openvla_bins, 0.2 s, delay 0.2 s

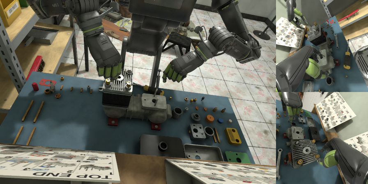R -96 -56 585, -18 65 74, 72 60 -35, 12, tips 15 28 125, 15 66 125, 6 43 74, -10 40 66, -21 39 60. L 144 -53 728, -18 64 75, 94 -12 32, 39, tips 15 -10 124, 15 -84 125, 7 -43 74, -10 -40 66, -21 -39 60. Base. Camera 662, 18 -65 -74

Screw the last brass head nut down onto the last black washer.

113 145 125 123 150 153 32 128 128 128 128 128 128 128 128 128 128 128 128 128 128 128 128 128 128 128 128 128 104 128 128 128 128 128 128 128 128 128 128 128 128 128 128 128 128 128 128
